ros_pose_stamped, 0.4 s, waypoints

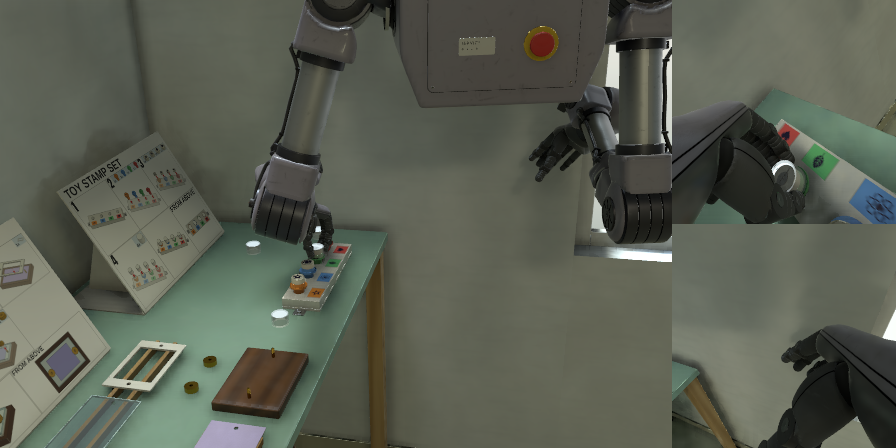R 361 -178 232, 10 57 -82, 98 -19 -1, 96, tips 15 -12 123, 26 105 124, 5 106 125, -16 106 122, -40 102 103. L 373 298 57, 0 0 -100, -82 57 0, 28, tips 15 -24 124, 22 -66 125, 5 -67 125, -12 -43 56, -28 -40 51. Base. Camera -1129 215 759, 92 2 -39, 1 -100 -4
right_pose: {position: {x: 0.3614, y: -0.1783, z: 0.2318}, orientation: {x: -0.736, y: -0.605, z: -0.230, w: 0.198}}
right_gripper: {position: 0.0960}
right_thumb: {thumb_x: 0.0150, thumb_y: -0.0120, thumb_z: 0.1231}
right_index: {index_x: 0.0259, index_y: 0.1054, index_z: 0.1244}
right_middle: {middle_x: 0.0050, middle_y: 0.1063, middle_z: 0.1253}
right_ring: {ring_x: -0.0161, ring_y: 0.1062, ring_z: 0.1217}
right_little: {little_x: -0.0397, little_y: 0.1020, little_z: 0.1032}
left_pose: {position: {x: 0.3728, y: 0.2978, z: 0.0571}, orientation: {x: -0.464, y: 0.886, z: -0.001, w: 0.000}}
left_gripper: {position: 0.0281}
left_thumb: {thumb_x: 0.0151, thumb_y: -0.0235, thumb_z: 0.1242}
left_index: {index_x: 0.0222, index_y: -0.0659, index_z: 0.1253}
left_middle: {middle_x: 0.0050, middle_y: -0.0674, middle_z: 0.1250}
left_ring: {ring_x: -0.0118, ring_y: -0.0427, ring_z: 0.0559}
left_little: {little_x: -0.0277, little_y: -0.0401, little_z: 0.0510}
base: {forward: 0.0000, left: 0.0000, turn_left: 0.000}

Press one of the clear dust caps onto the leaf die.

right_pose: {position: {x: 0.3614, y: -0.1784, z: 0.2328}, orientation: {x: -0.736, y: -0.605, z: -0.231, w: 0.198}}
left_pose: {position: {x: 0.3718, y: 0.2983, z: 0.0610}, orientation: {x: -0.458, y: 0.889, z: -0.001, w: -0.003}}
left_gripper: {position: 0.0320}
left_thumb: {thumb_x: 0.0157, thumb_y: -0.0210, thumb_z: 0.1242}
left_index: {index_x: 0.0223, index_y: -0.0700, index_z: 0.1252}
left_middle: {middle_x: 0.0050, middle_y: -0.0708, middle_z: 0.1251}
left_ring: {ring_x: -0.0116, ring_y: -0.0427, ring_z: 0.0558}
left_little: {little_x: -0.0275, little_y: -0.0401, little_z: 0.0510}
